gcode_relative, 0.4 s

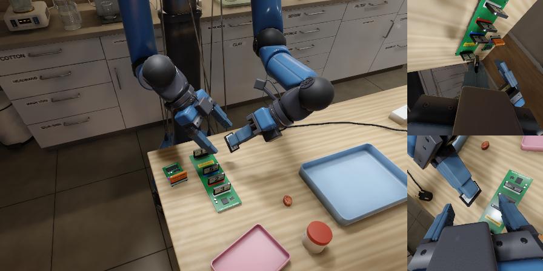R 519 -132 975, 44 51 -74, 63 -76 -15, 84. L 544 -96 967, -33 -65 -69, 29 -76 58, 5. Camera 942 -363 1445, -65 29 -70, 41 91 0

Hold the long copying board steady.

T1 G91 G1 X-10.1 Y-10.5 Z-11.0 A0.9 B-7.5 C-13.4 S84.5
T2 G91 G1 X-3.4 Y-10.2 Z-1.0 A8.9 B1.2 C13.0 S0.0
